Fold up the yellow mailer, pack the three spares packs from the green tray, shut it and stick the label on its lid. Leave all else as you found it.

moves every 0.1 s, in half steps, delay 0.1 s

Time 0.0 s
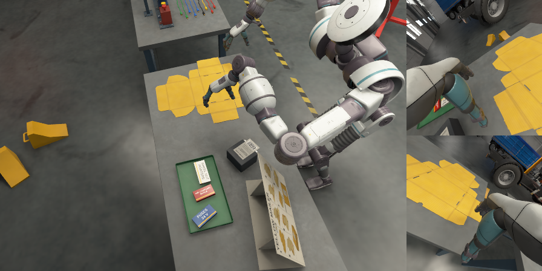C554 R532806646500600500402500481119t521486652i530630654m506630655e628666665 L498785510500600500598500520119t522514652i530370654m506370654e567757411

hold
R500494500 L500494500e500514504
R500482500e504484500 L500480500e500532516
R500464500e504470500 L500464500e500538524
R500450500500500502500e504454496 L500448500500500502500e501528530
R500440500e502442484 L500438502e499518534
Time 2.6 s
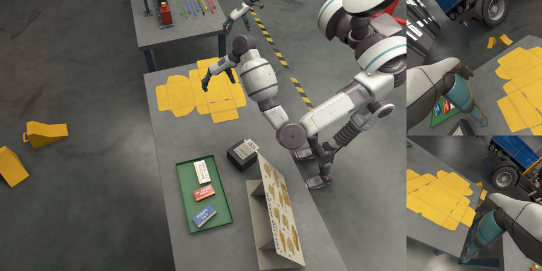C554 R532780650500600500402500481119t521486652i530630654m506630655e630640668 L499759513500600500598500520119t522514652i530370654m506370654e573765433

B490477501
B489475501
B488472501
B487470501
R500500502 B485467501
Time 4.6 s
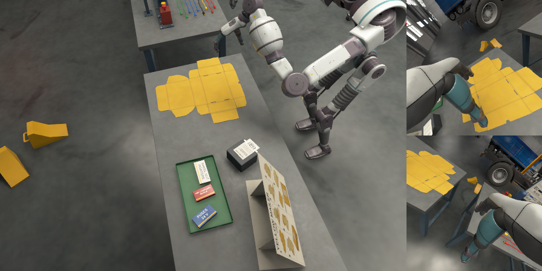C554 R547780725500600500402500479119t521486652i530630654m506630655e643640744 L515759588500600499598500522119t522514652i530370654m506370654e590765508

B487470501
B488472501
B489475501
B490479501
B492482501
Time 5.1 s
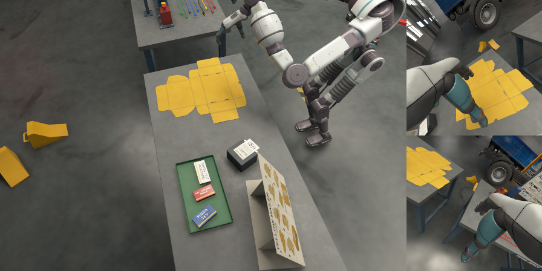C554 R549780740500600500402500479119t521486652i530630654m506630655e646640759 L518759603500600499597500522119t522514652i530370654m506370654e594765523

B494486500
B495489500
B497493500
hold
hold
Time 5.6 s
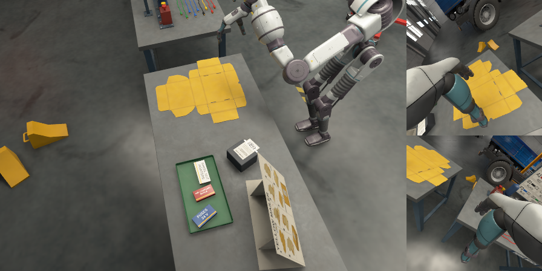C554 R550780746500600499402500479119t521486652i530630654m506630655e647640767 L520759609500600499597500523119t522514652i530370654m506370654e596765530

hold
hold
hold
hold
hold
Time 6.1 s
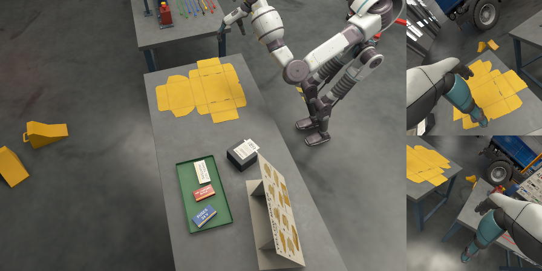C554 R550780745500600500402500479119t521486652i530630654m506630655e647640767 L520759608500600499597500523119t522514652i530370654m506370654e596765530

hold
hold
hold
hold
R498500502
R496502506500502502500
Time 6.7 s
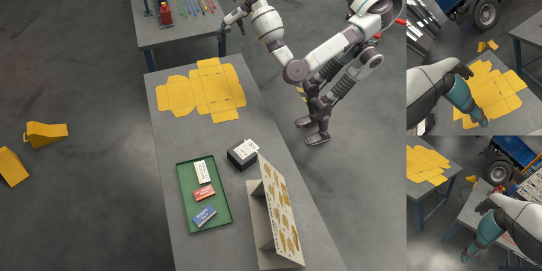C554 R550780745500600500402500479119t521486652i530630654m506630655e647640767 L520759608500600499597500523119t522514652i530370654m506370654e596765531

R492504508
R492504510500504502500
R490504510500504502500
R486506510498504504500
R484508514498504504500
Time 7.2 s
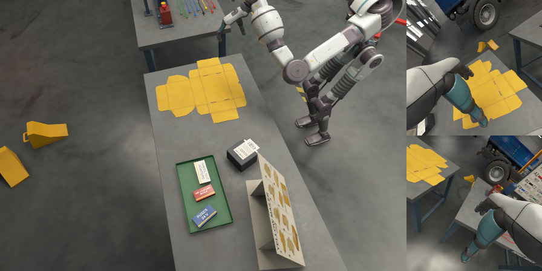C554 R548781747499600500402499481119t521486652i530630654m506630655e648643770 L520759609500600499597500522119t522514652i530370654m506370654e596765531

R482508516500506506500
R482510516500506506500
R480512516498506504500
R478512516498506504500e511550536
R474514513498508506500e517564544
